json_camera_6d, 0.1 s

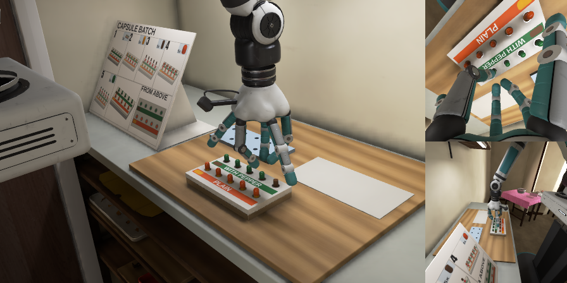R 93 31 811, 8 91 42, 79 -31 53, 18, tips 0 -17 146, 108 -35 134, 10 14 146, -10 14 146, -109 -35 133. Base. Camera 451, -8 -91 -41
{"arm": {"position": [0.093, 0.031, 0.811], "rotation": [-0.610, -0.286, 0.740, 0.789, -0.312, 0.530], "gripper": 0.018, "thumb": [0.000, -0.017, 0.146], "index": [0.108, -0.035, 0.134], "middle": [0.010, 0.014, 0.146], "ring": [-0.010, 0.014, 0.146], "little": [-0.109, -0.035, 0.133]}, "base": [0.000, 0.000, 0.000]}

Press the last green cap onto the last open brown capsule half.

{"arm": {"position": [0.106, 0.014, 0.844], "rotation": [-0.610, -0.285, 0.739, 0.788, -0.311, 0.531], "gripper": 0.019, "thumb": [0.000, -0.017, 0.146], "index": [0.112, -0.036, 0.130], "middle": [0.010, 0.014, 0.146], "ring": [-0.010, 0.014, 0.146], "little": [-0.112, -0.037, 0.129]}, "base": [0.000, 0.000, 0.000]}
